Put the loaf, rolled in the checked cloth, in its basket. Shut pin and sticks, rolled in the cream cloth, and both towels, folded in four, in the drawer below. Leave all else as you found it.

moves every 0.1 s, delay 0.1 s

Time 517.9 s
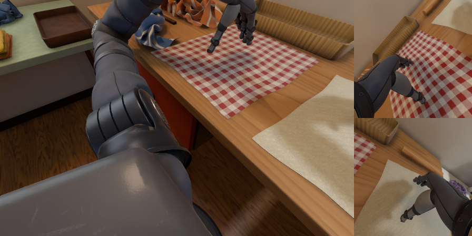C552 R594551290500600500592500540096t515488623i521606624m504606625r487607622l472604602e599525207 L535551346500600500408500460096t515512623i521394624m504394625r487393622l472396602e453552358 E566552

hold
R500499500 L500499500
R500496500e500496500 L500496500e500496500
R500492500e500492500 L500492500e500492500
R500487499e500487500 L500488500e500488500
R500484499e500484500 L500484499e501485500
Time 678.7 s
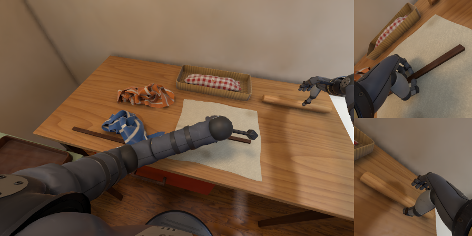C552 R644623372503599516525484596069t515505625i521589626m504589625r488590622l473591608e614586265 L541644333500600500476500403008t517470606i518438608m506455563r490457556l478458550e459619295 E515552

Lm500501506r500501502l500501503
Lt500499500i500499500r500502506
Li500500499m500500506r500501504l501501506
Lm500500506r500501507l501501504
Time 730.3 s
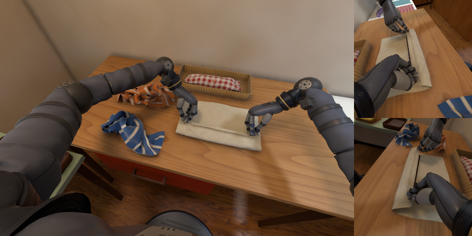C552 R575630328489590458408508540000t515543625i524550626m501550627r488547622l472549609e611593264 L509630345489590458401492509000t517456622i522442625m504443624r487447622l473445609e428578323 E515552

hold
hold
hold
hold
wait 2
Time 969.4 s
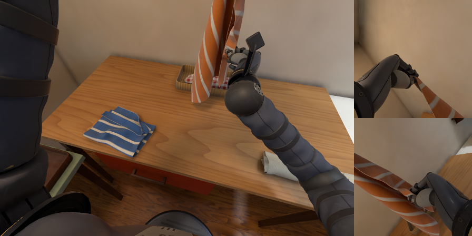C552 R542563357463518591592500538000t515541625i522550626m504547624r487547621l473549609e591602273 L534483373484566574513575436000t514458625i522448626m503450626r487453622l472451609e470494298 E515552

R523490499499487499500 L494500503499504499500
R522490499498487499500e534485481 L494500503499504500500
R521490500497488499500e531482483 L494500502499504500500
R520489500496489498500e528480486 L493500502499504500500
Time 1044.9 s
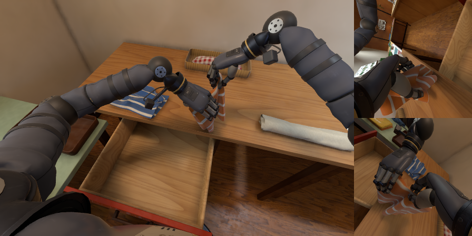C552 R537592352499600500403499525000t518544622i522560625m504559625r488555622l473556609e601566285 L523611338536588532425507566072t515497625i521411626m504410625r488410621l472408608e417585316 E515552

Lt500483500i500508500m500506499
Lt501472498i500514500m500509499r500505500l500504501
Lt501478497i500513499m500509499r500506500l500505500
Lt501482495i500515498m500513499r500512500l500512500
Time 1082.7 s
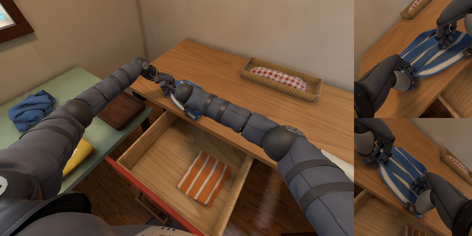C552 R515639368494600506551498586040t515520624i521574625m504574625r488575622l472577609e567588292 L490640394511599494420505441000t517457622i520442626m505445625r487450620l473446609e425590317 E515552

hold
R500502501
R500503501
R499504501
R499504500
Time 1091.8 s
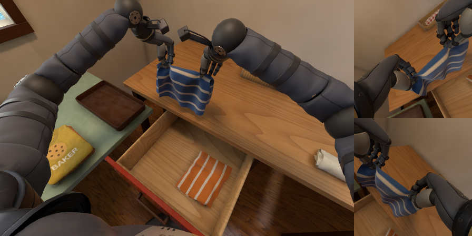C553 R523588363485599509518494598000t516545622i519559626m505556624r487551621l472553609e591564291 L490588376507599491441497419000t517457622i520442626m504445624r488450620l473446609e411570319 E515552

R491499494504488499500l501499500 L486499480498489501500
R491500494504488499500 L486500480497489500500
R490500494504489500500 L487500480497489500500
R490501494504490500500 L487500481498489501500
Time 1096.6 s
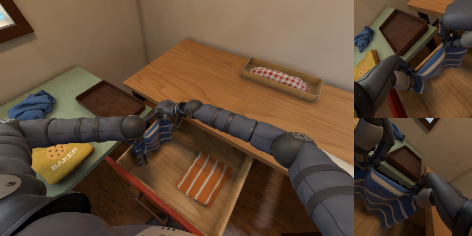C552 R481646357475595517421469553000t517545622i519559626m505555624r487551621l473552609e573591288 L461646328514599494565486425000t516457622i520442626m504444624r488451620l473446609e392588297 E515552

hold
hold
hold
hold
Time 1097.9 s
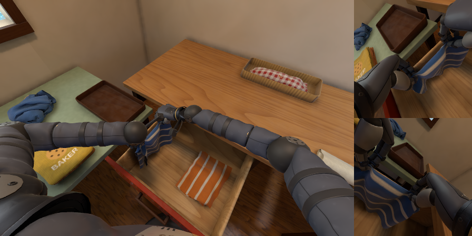C553 R481654357475595518421469553000t517545622i519559626m505555624r487551621l473552609e572595287 L461654328514599494566486426000t516457622i520442626m504444624r488451620l473446609e393590296 E515552

R515511491 L514511490
R515511491e514503494 L514511489
R514511492e513502495 L513512490
R513511492 L512512491
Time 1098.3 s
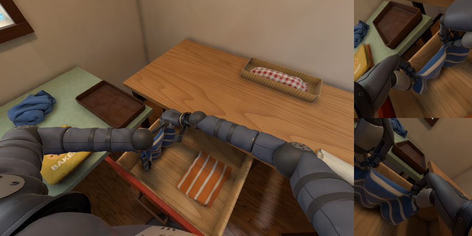C552 R487658353475595518421469553000t517545622i519559626m505555624r487551621l473552609e576597284 L466658324514599494566486426000t516457622i520442626m504444624r488451620l473446609e397596297 E515552

R513512492 L512512490e511509503
R513511493 L513511490
R513511493 L513511491
R513511492 L512512491
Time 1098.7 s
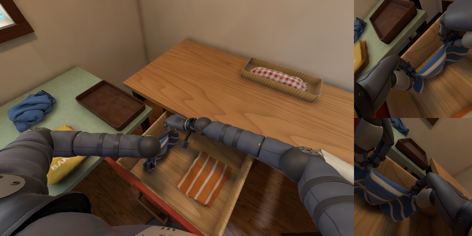C552 R492663350475595518421469553000t517545622i519559626m505555624r487551621l473552609e581598282 L471663321514599494566486426000t516457622i520442626m504444624r488451620l473446609e402600298 E515552

R513511492 L512512490
R513512492 L512512490
R512512493500500501500 L512512491
R513512493 L512512491
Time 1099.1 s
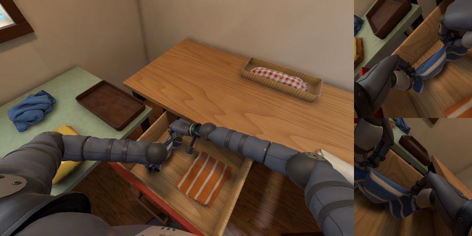C552 R497668346475595518421469553000t517545622i519559626m505555624r487551621l473552609e585600278 L477668317514599494566486426000t516457622i520442626m504444624r488451620l473446609e408605298 E515552

R512512493501500501500 L512513490
R512513493 L511513490501500501500
R512513493501500501500 L511513491
R513512493501501501500 L512513491501500501500
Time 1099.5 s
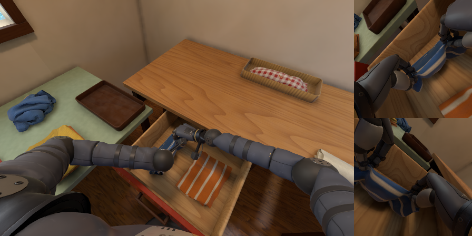C552 R502673343473595518421468553000t517545622i519559626m505555624r487551621l473552609e588602275 L481673314513599495566487426000t516457622i520442626m504445624r488451620l473446609e413609296 E515552

R513513493501501502500 L512513491501500501500
R512512493 L511513491501500501500e514509499
R512513493501500501500 L511513491501500501500e514508499
R512512493501500501500 L512512491501500501500
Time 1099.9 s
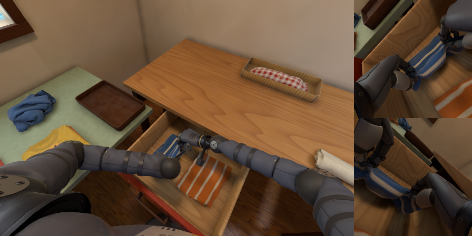C552 R507679340472594519422466553000t517545622i519559626m505555624r487551621l473552609e591607269 L486678311512599496566489426000t516457622i520442626m504445624r488451620l473446609e419613295 E515552

R513512493501500501500 L512511490501500501500
R513511493502500501500 L513511490501500501500
R513511492501500502500 L513512490501500501500
R513510492501501502500 L513511490501500501500
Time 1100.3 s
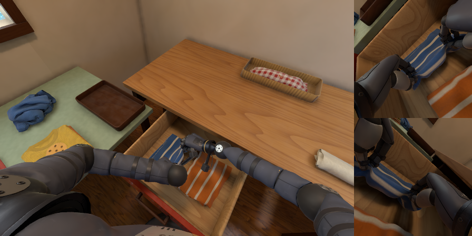C552 R512684337470593521423464552000t517545622i519559626m505555624r487551621l473552609e591613261 L491683307511599498566492426000t516457622i520442626m504445624r488451620l473446609e425617294 E515552

R513510493 L512510491501500501500
R512509494501500501500 L511509491501500501500
R510507495 L509507493
R507504496 L507505494
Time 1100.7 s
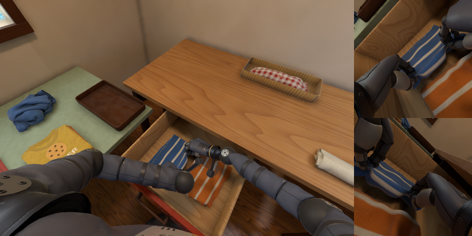C552 R517688333468592521424462552000t517545622i519559626m505555624r487551621l473552609e591618254 L496688304509600500567494426000t516457622i520442626m504445624r488451620l473446609e431621291 E515552

hold
L501501498500500500500
hold
hold
R502500500 L501503498
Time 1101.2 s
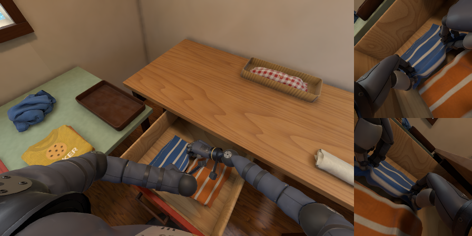C552 R518689332468592521424462552000t517545622i519559626m505555624r487551621l473552609e592619252 L498689303509600500567494426000t516457622i520442626m504445624r488451620l473446609e433622290 E515552

R503501500 L503505497t502481491i500515494m500505498
R504501499t500514494i501485495m500495499r500501500l499502500 L504505496t501485493i500513495m500504498r500499501e506501500
R504500499t498500499i501494497m499500500r500506500l500506500 L504504496t500487495i499512496m500503499
R503500499t497491502i501499499m499503501r500508500l499508500 L504502497t500492497i499509497m500502499r500497501l500498500
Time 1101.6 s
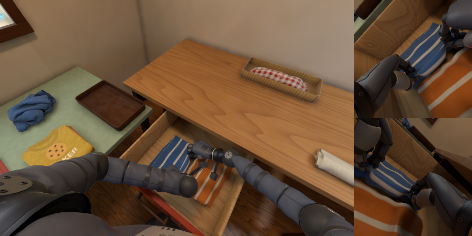C552 R519690331468592521424461552000t518545622i520559626m505555625r487551621l473553609e592619251 L499691302509600500567494426000t517457622i522442626m504444625r488450620l473446609e434622290 E515552

R502499499t497489502i500501499m500504500r500507500l500506500 Lt499502500i499502499m500498500r500493501l500494500
R502499498t497487502i500506500m500507500r500507500l500507500 L502500498t498510501i500496499m500494500r500491500l500493500
R502499497t499493501i500504500m500504500r500504500 L503499498t498510502i500497500m500496501r500492500l500494500
R503498497t500494500i500506500m500506500r500506500l500506500 L504497498t499513501i500492500m500493500r500491500l500493500
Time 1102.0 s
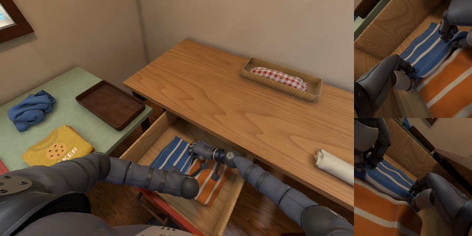C552 R521690331468592522424461552011t515534624i521559625m504560625r487560621l472561609e593619250 L500691301509600500567494426004t516461623i521442625m504442625r488444621l473441609e436623290 E515552

R504496497m500503500l500504500 L505495498t500507501i500496500m500496500l500494500
R504494497t501495500i500506500m500506500r500506500l500506500 L505493497t500507500i500494500m500493500r500493500l500492500
R504493497m500504500 L505491497i500496500
R504491497 L505490497
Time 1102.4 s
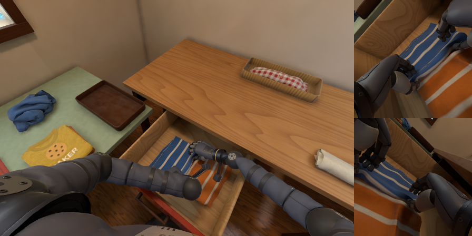C552 R522688330468592522424461552023t515528624i521566625m504566625r487566621l472568609e595618249 L502689300509600500567494426022t515472624i521435625m504435625r488434621l473433610e437623290 E515552

R503489498t500499500e511492501 L504489497t500501500
R503487498e513490503 L503487498
R503486498e513489503 L503485498
R502485498e512489503 L502485499
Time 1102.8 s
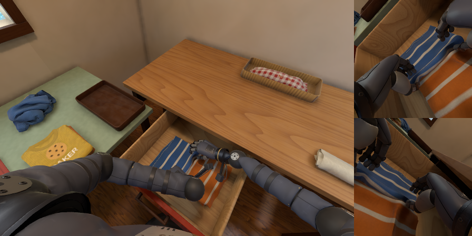C552 R524684329468592522424461552028t515526624i521568625m504568625r487569621l472571609e600615249 L503685299509600500567494426028t515475624i521432625m504431625r488432621l473430609e438623290 E515552

R502485499e511488504 L501485499
R502486499e511487505 L500486500
R502486499 L500487500501501500500e500496507
R502487499500500499500 L499487501e501491515
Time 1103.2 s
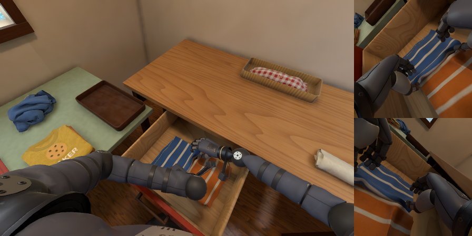C552 R525678328468592522424461552028t515526624i521568625m504568625r487569621l472571609e605610251 L504678298509600500567494426028t515475624i521432625m504431625r488432621l473430609e438622291 E515552

R501487499 L498486501500502500500e502485521
R501487499499500499500 L498486502e503481523
R501487499 L497487502500502500500e503480523
R501487499 L495487503e501482520
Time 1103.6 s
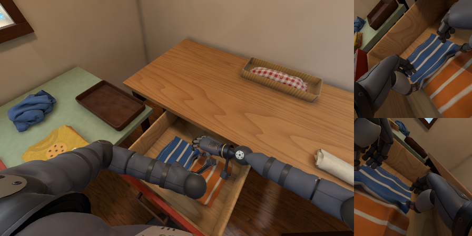C552 R526672327469593522423463552028t515526624i521568625m504568625r487569621l472571609e610604254 L503673299509600501565495424028t515475624i521432625m504431625r488432621l473430609e439616299 E515552

R502487498499500499500 L494487503500501500500e499484517
R502487499 L494487504500502500500e498485514
R501487499e505493500 L494488504e497486512
R500489498e503499496 L493488504e496487511
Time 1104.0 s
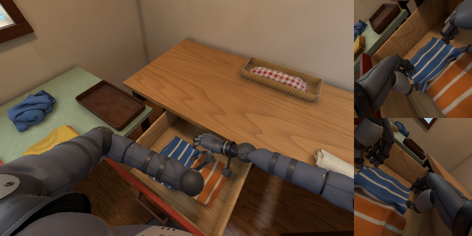C552 R526667327470593521423464553028t515526624i521568625m504568625r487569621l472571609e613597257 L501667300509600501563495423028t515475624i521432625m504431625r488432621l473430609e439609307 E515552

R501489499500500499500e503500496 L493489504500501501500e495488509
R501492500e502499498 L494491504
R500494500e501499500 L496494503500501500500
R499497500499499500500e501499500 L498497502
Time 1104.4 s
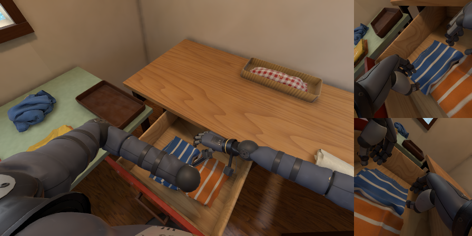C552 R527662327471594521423465553028t515526624i521568625m504568625r487569621l472571609e614597256 L498663302509600501562495422028t515475624i521432625m504431625r488432621l473430609e437604310 E515552

hold
R500500500500500500500
hold
hold
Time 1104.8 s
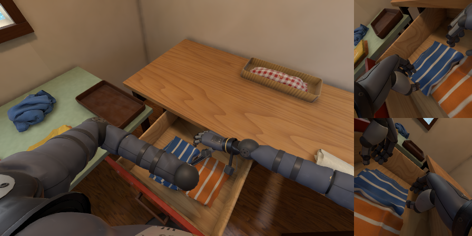C552 R527662327471594520422465552028t515526624i521568625m504568625r487569621l472571609e614597256 L498662303509600501562495421028t515475624i521432625m504431625r488432621l473430609e436604311 E515552

E498500
E481501
E452503
E419505
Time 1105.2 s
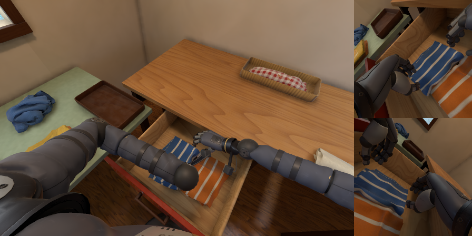C553 R525662327471594519422465551028t515526624i521568625m504568625r487569621l472571609e614597258 L497662302509600501563495422028t515475624i521432625m504431625r488432621l473430609e435604310 E514552

E397507
E395507
E414505
E447503
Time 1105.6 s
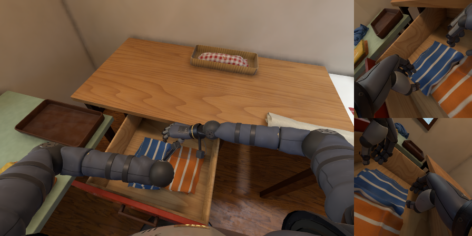C554 R487661330466594507408465519028t515526624i521568625m504568625r487569621l472571609e595596297 L469661296508600504587495451028t515475624i521432625m504431625r488432621l473430609e409603280 E493553

hold
hold
hold
hold
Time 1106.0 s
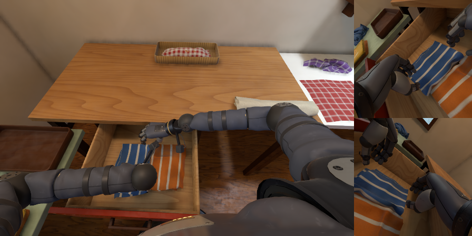C555 R468661326465594501406465502028t515526624i521568625m504568625r487569621l472571609e581596313 L457661290507600506594495467028t515475624i521432625m504431625r488432621l473430609e401603263 E482554

hold
hold
R501495499500501499500t500499500 L497497502499503500500
R502490497500502499500t500498500i500502500m500502500r500502500l500502500 L494494503499505500500t500499500
R504485496500503498500 L490490505500509500500t501494499i500502500m500502500
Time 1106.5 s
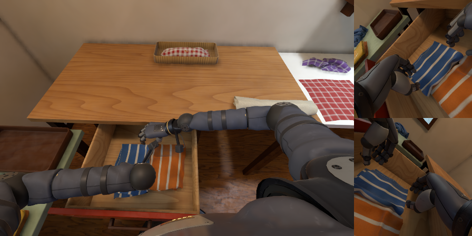C555 R468659325466594501406466503028t515525624i521568625m504569625r487569621l472571609e581596314 L456660290507600505594495465028t515475624i521432625m504431625r488432621l473430609e400602263 E482554

R507481495499504498500t500497500i500503500m500502500r500503500l500503500 L487487507500511500500t500498500i500501500r500501500l499501500
R509477496499505497500t500498500 L485486508500513500500t500494499i500503500
R511477496500505497500t500497500i500502500m500502500r500502500l500502500 L485486509500514500500t500502500i500499500r500502500e478475498
R512477497500505497500 L486486509500514500500t500496499i500502499m500502499l500501500e479474498
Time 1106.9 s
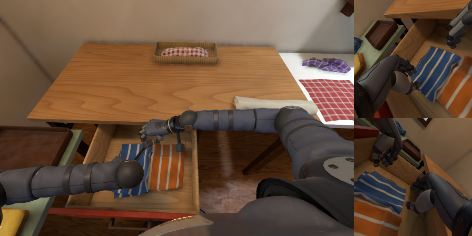C555 R471651324469595503405469509034t515522624i521572625m504571625r487572621l472574609e586597311 L451655293508600503586495450022t515470624i521434625m504433625r488432621l472430609e393596262 E482554

R513477497500505497500t500497500i500502500m500503500r500502500l500502500 L487486509500514500500t500502501i500499500m500501500l500502500
R513478497499505497500l500502500 L488487509500515500500t500496500i500503500m500501500
R514480498499505497500t500498500i500503500m500503500r500503500l500503500 L489487509500515500500t500501501i500501501r500501500
R516481499500506498500i500502500 L490488509500514501500t500494499i500502500m500502500
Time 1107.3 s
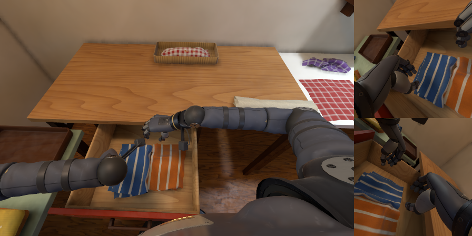C555 R477642322473596504405473516039t515520624i521574625m504574625r487574621l472576609e591595308 L445649297508600502574495432019t515469624i521435625m504434625r488434621l472432610e384585260 E482554

R517481500500508498500t500497500i500503500m500502500r500503500l500503500 L491489509500514502500t500501500i500499500m500499500r500501500l500501500
R519481501499509497500t500498500 L492490510501514502500t500502500i500501500m500501500
R521482502499509497500t500497500i500502500m500502500r500502500l500502500 L492490511501514502500t500502500i500499500m500500501r500501500l500501500
R523483502499509498500m500502500 L492490511501514502500t500496499i500503499m500502499e490481494
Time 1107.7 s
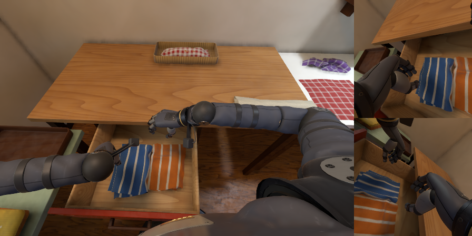C555 R485634323478597507407477527044t515517624i521577625m504576625r487577621l472579609e597592306 L441645301506600500558497419019t515470624i521436625m504435625r488435621l472433610e379578257 E482554

R525483503499509498500t500497500i500502500m500503500r500502500l500502500 L492490511502514502500t500499500i500502500m500502500r500502500l500501500
R526483504499509497500i500502500 L493491510502513503500t500494499i500503499m500502499
R527484505499509497500t500497500i500503500m500503500r500503500l500503500 L494491509501513503500t500501501i500501501m500501501l500502500
R528485505498510497500 L495492508501514502500t500496499i500502500m500501500
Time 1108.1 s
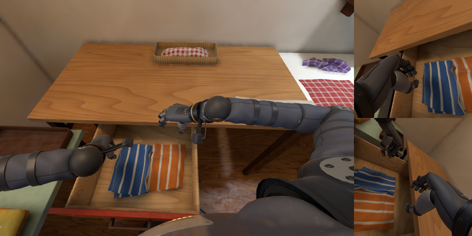C555 R496626324482598508411480540049t515514624i521579625m504579625r487579621l472581609e605586302 L438641306502600502541501409013t515466623i521438625m504437625r488437621l472434610e375571254 E482554

R528486505498510498500t500497500i500503500m500502500r500503500l500503500 L496493507501514502500t500503501i500500501r500501500
R528487505499509498500 L497494504502513502500
R529488506499509497500t500497500i500503500m500503500r500503500l500503500 L499494502504513502500t500503501l500501500
R530488507499510498500 L500495499507512502500t500501500m500501500e493494488
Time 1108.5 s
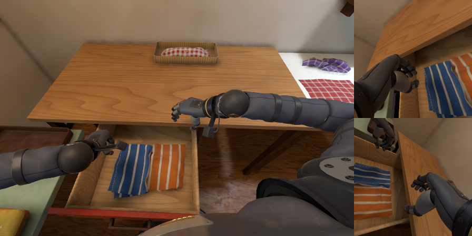C555 R508621327486599508417484553055t515512624i521582625m504582625r487583621l472585609e614578297 L437638308500600504521504402015t515468624i521438626m504438625r488438621l472435609e372566250 E482554

R530488508498510498500t501497500i500503500m500503500r500503500l501502500 L500495498510510501500i500502500m500499500r500501500
R531488510498510498500 L500496498511509500500t500495499i500504499m500501500
R532489511498510498500t500497500i500503500m500503500r500503500l500502500 L499497498511509500500t500499500i500501499m500502500l500501500
R532490512499510498500t500498500 L499497498511509500500t500495499i500503499
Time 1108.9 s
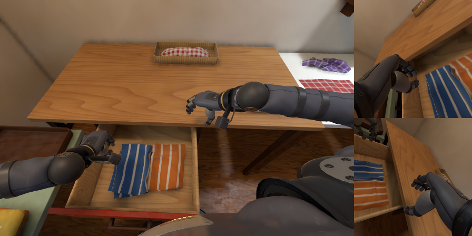C555 R522616330490599508425488565061t515509624i521585625m504585625r487586621l473588609e622568291 L437636308500598518506518402011t515466624i521441625m504438625r488438621l472436609e369566244 E482554

R533490512499511498500t500497500i500503500m500503500r500503500l500502499 L500497498511509500500t500501500i500499500r500501500l500501500
R534491512498511498500 L500497498511509500500t500495499i500502500
R534492513498510498500t500497500i500502500m500503500r500503500l500503499 L499497498511509499500t500501501i500499501m500501500r500502500l500501500
R534494513498510498500 L499499498511509499500t500496499i500502500
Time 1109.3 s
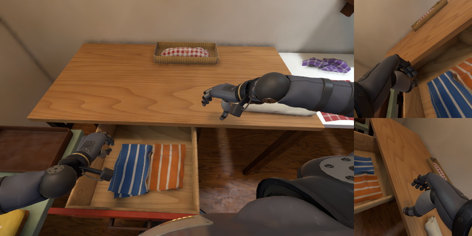C555 R536612335494600506436491576067t515506624i521588625m504588625r487589621l473587610e627557283 L437634308503594533493533406007t515463623i521442625m504440625r488439621l472437609e366567235 E482554

R533494513499510499500t500497500i500503500m500503500r500502500l499505498 L499499498511508499500t500503501i500499500m500499500l500501500
R533495512499510499500 L499499494512507498500t500502501i500499500m500501500
R533496512498510499500t500497500i500503500m500503500r500503500l500503499 L499499489513506497500t500503501i500499500m500499500r500501500l500501500
R533496512498510499500e504489485 L500500484513506497500t500495498i500503499m500502499
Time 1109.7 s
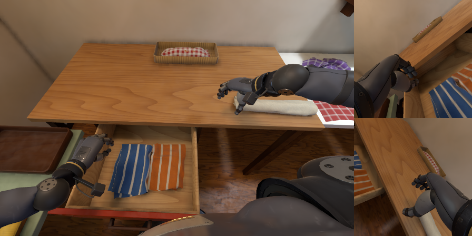C555 R550609341497600505448494585073t515503624i521591625m504591625r487591621l473590609e631548274 L436634307509587548484549414009t515465624i521441625m504441625r488441621l472438609e365570226 E482554

R534496512499510499500t500497500i500503500m500503500r500503500l500505498e502489486 L500501480513506497500t500498500i500502500m500502500l500502500
R534497513499509499500i500502500l500503499 L500501476513505497500t501493498i500503499m500502500
R534498512498509499500t500497500i500503500m500502500r500503500l500503499 L501501473513505497500t500501501i500500501m500502501r500501500
R535498512498510499500 L501500472513506497500t500495499i500502500m500501500
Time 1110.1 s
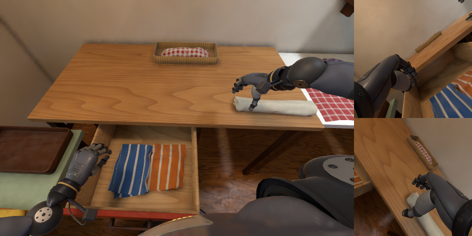C555 R565608346498600503460496592079t515499624i521594625m504594625r487594621l473595607e632543268 L437634298517576562480564426002t516460623i521444624m504442625r488442621l473440609e365572215 E482554

R536499513499510499500t500498500i500503500m501503500r501503500l500503499 L501501472512506497500t499502501i500500501m500502500r500502500l500501500
R538501513499510499500 L501501469510506497500t500495499i500503499m500502499
R540501513499510499500t500498500i500502500m500503500r500502500l500502499 L502501465508506497500t500500501i500502500m500503500r500502500l500504500
R541502513499510499500t500498500 L501503462507506497500t500498501i500504500m500504500r500504500l500506500
